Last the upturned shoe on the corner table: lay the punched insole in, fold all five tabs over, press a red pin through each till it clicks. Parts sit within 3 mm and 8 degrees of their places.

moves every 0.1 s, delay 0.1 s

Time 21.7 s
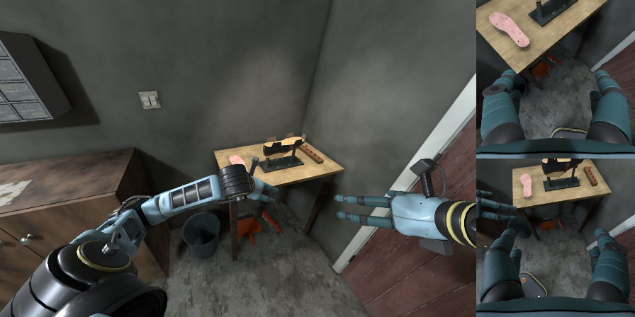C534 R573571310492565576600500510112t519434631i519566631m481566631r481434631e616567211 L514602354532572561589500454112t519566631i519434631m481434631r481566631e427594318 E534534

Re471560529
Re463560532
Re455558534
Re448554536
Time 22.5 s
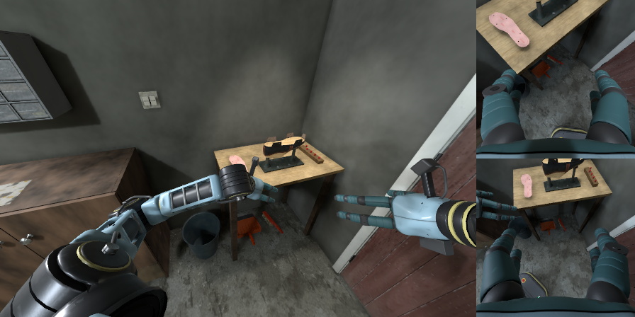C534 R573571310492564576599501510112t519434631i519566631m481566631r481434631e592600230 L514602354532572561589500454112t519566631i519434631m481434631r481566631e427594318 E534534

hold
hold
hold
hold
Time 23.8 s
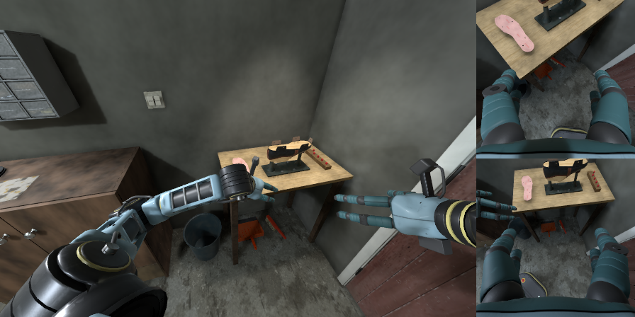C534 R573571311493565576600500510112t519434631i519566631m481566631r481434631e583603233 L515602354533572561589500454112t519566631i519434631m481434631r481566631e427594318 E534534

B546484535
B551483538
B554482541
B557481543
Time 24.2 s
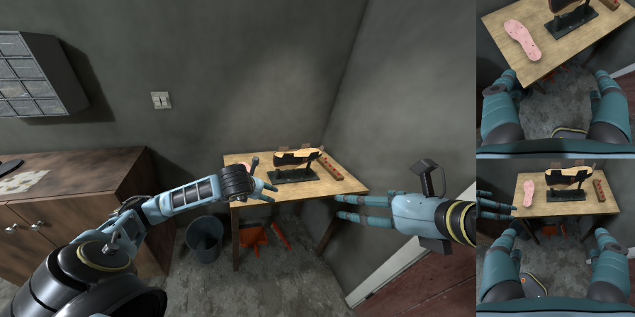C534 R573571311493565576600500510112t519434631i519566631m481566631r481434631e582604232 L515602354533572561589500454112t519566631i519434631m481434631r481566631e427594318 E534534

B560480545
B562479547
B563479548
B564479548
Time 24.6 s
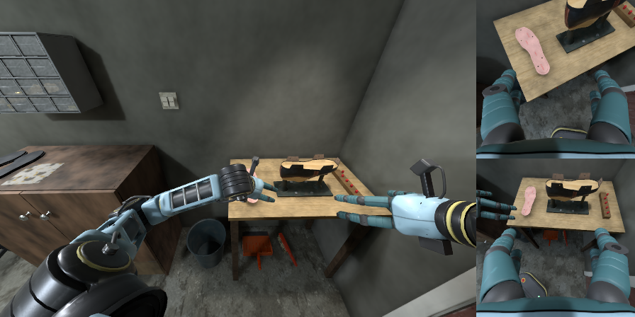C534 R573571311493565576600500510112t519434631i519566631m481566631r481434631e582603231 L515602354532572561589500454112t519566631i519434631m481434631r481566631e426594317 E534534

B564479548
B563479548
B562480547
B561480546
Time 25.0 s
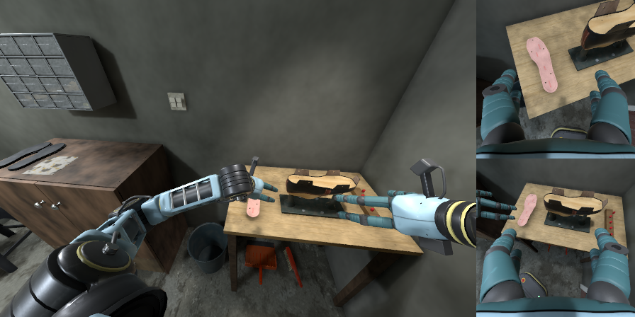C534 R573571310493565576600500510112t519434631i519566631m481566631r481434631e581603231 L514602354532572561589500454112t519566631i519434631m481434631r481566631e426594317 E534534

B558481544
B555481542
B551483539
B548484536
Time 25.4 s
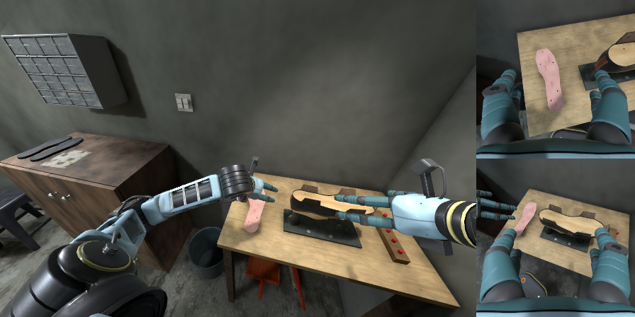C534 R573571310493565576600500510112t519434631i519566631m481566631r481434631e582603231 L514602354532572561589500454112t519566631i519434631m481434631r481566631e426594317 E534534

B543485532
B538486529
B533489525
B527491521
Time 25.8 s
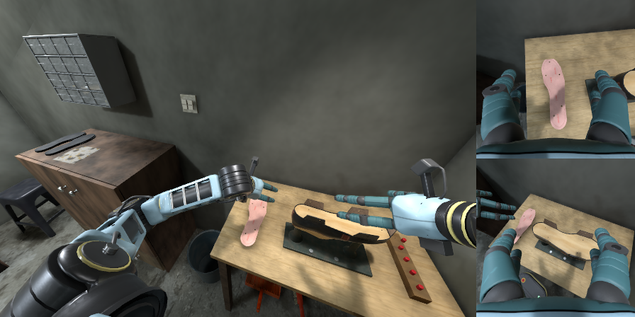C534 R573571310493565576600500510112t519434631i519566631m481566631r481434631e582603232 L514602354532572561589500454112t519566631i519434631m481434631r481566631e426594317 E534534

B521492516
B515494512
B509497507
hold
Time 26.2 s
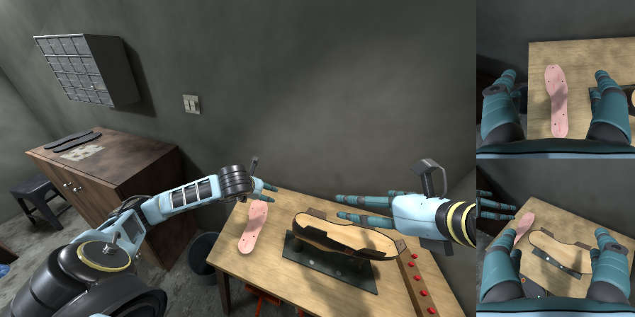C534 R572571310493565576600500510112t519434631i519566631m481566631r481434631e583603234 L514602354532572561589500454112t519566631i519434631m481434631r481566631e426594317 E534534

hold
hold
hold
hold
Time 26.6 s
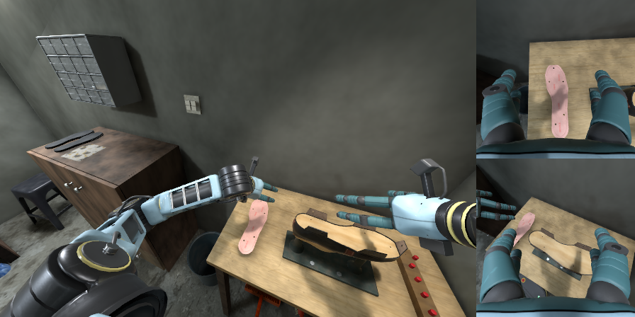C534 R573571310493565576600500510112t519434631i519566631m481566631r481434631e585604235 L515601354533572561589500454112t519566631i519434631m481434631r481566631e427594318 E534534

E496502
E476509
E445521
E411534
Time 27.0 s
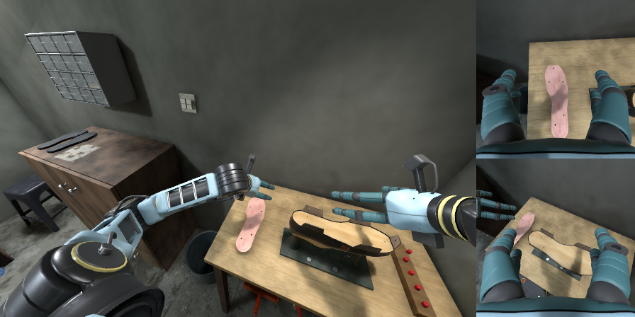C535 R569571314489565575599500514112t519434631i519566631m481566631r481434631e584603238 L509601355530572563591500458112t519566631i519434631m481434631r481566631e423594315 E532535

E388543
E382545
E397539
E428527
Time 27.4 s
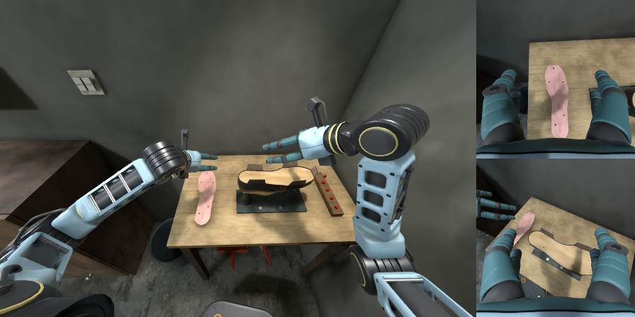C545 R526568338458565564583500555112t519434631i519566631m481566631r481434631e572600276 L454598349500572569600500500112t519566631i519434631m481434631r481566631e394590276 E506545

hold
hold
hold
hold
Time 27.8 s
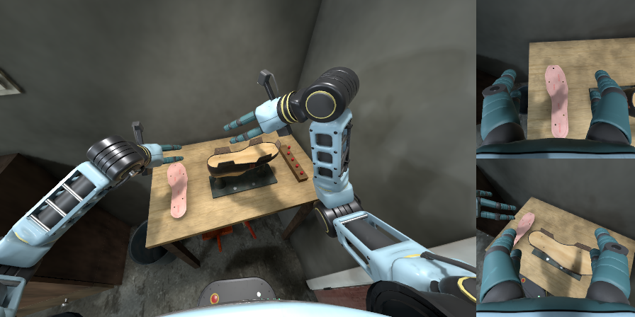C549 R505566342447565555572500570112t519434631i519566631m481566631r481434631e562598290 L432596340487572568598500519112t519566631i519434631m481434631r481566631e387589257 E495549

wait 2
R513503500500503500500t500502500i500498500m500498500r500502500e517500498 L502507498496500499500t500498500i500503500m500503500r500498500
R526506502500505500500t500512500i500488500m500488500r500512500e536499495 L503515497491499498500t500488500i500512500m500512500r500488500
R543511505500509500500e558497488 L505526497485499497500t500488500i500512500m500512500r500488500e504499509
R555515507500511500500t500511500i500489500m500489500r500511500e564498480 L506534496481498496500t500489500i500511500m500511500r500489500e505498512
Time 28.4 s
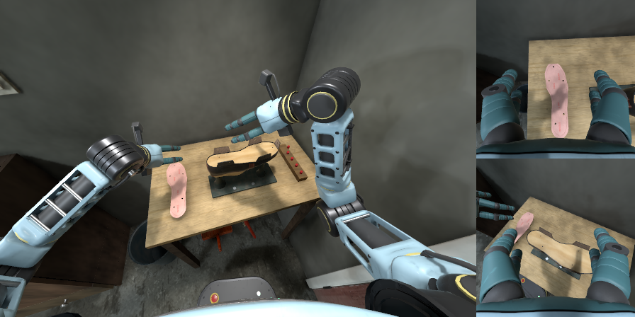C549 R508567343448565556573500568109t519438631i519563632m481563632r481437632e566598290 L433598339487574566598499520109t519562631i519438631m481438631r481563631e388589257 E495549

R563517508500513500500t500511499i500490499m500490499r500510499e558502472 L506540496478498495500t500498500i500501500m500501500r500499500
R567518509500515500500t500511500i500489500m500489500r500511500 L506543495476497494500t500491501i500514502m500514502r500486502
R568518509500515500500t500503500i500495500m500495500r500505500 L505544495475497494500t500496500i500504500m500504500r500496500
R569519509500516500500t500514500i500477499m500477499r500523499 L505545495474498494500
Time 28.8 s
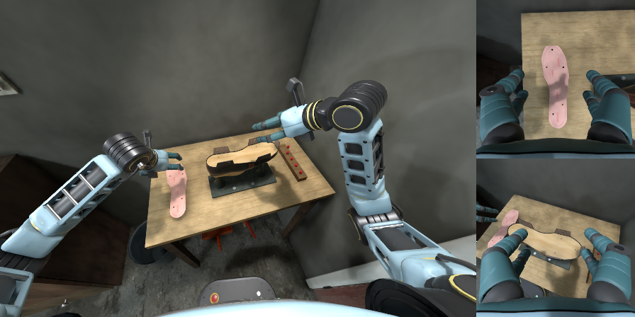C549 R525572345455564562581501559079t519453631i519549631m481549631r481451631e583599282 L434610338490587548598499522089t519552632i519447632m481447632r481553632e389589261 E495549

R570519509501516499500t500504500i500495500m500495500r500505500 L505545495475498494500i500499499m500499499r500501499
R570519509501516499500t500516498i500478497m500478497r500522497 L506545495475498494500t500486499i500520499m500520499r500480499
R566518508500515499500t500496500i500507500m500507500r500493500 L505542495477498494500t500500499i500499500m500499500r500501500
R559516507500513499500 L505538496479498495500i500497499m500497499r500503499
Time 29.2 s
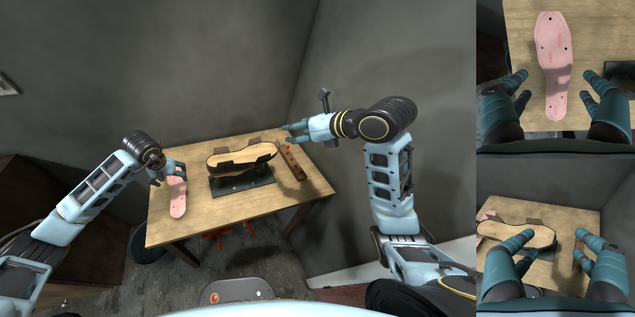C549 R547578349465564569590501545056t519463631i519535631m481535631r481465631e592602271 L435625337495597522597499525075t519546631i519454632m481454632r481546632e394592265 E495549

R545513506500510499500 L504529497484498496500t500507500
R532509504500508499500 L502520498489499497500t500503500
R518505502 L501512498
R509502500500503500500 L500506498497500499500
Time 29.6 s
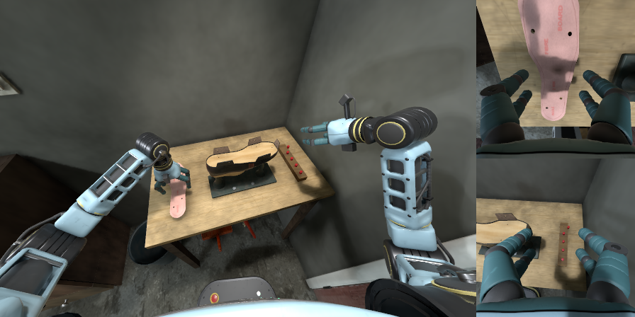C549 R563582351474564572594500534068t519458631i519542631m481542631r481458631e595604263 L437635335499600503596500527080t519548631i519452631m481452631r481548631e399594269 E495549

hold
hold
R500500499
hold
hold
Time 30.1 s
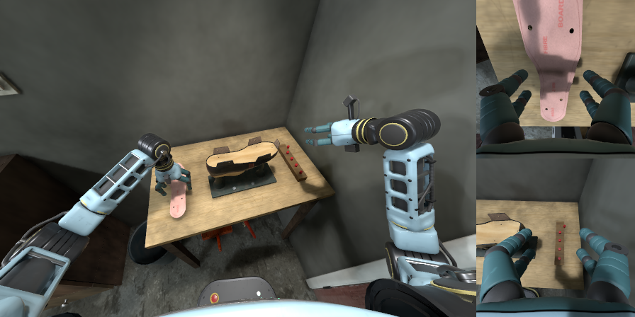C549 R565583351476564573595500531069t519458631i519543631m481543631r481457631e595604262 L437637335500600500596500527081t519548631i519452631m481452631r481549631e400594269 E495549

hold
L500506499t500494500i500505500m500505500r500495500
L500513499
L500516498i500505500m500505500r500495500
L500514498t500497500i500505500m500505500r500495500
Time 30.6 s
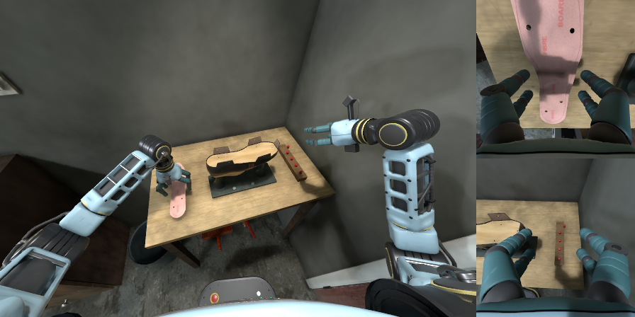C549 R565583351476564573595500531069t519458631i519543631m481543631r481457631e595604262 L437639335500600500596500527072t519543631i519455631m481455631r481545631e400594269 E495549

L500509499t500491500i500514500m500514500r500486500
Lt500499500i500501500m500501500r500498500
Lt500502500
Lr500505500
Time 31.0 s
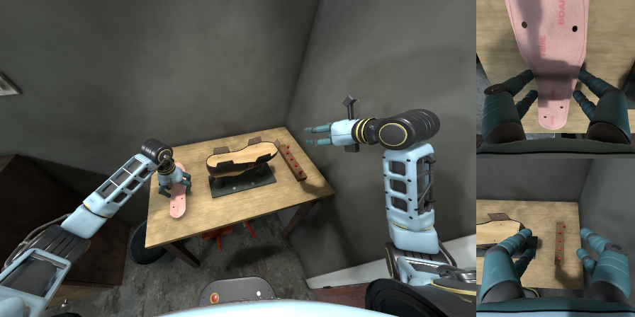C549 R565583351476564573595500531069t519458631i519543631m481543631r481457631e595604262 L437642335500600500596500527063t519540631i519461631m481462631r481538631e400595268 E495549

hold
hold
Lt500495500i500505500m500505500r500495500
Lr500495500
Lt500495500i500505500m500505500r500495500
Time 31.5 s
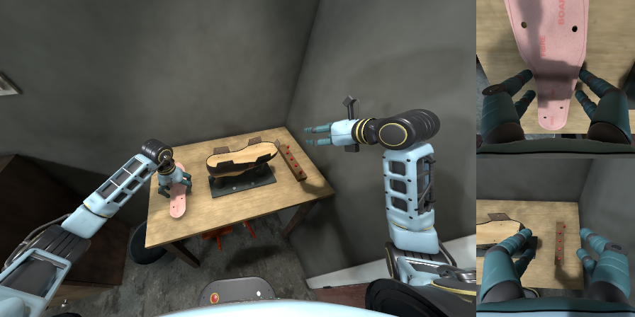C549 R565583351476564573595500531069t519458631i519543631m481543631r481457631e595604262 L437642335500600500596500527064t519540631i519460631m481460631r481540631e400595268 E495549

Lt500500501i500501500m500505500r500495500
Lt500499500i500501500m500501500r500499500
Lt500496500i500506500m500505500r500495500
L499498499m500504500
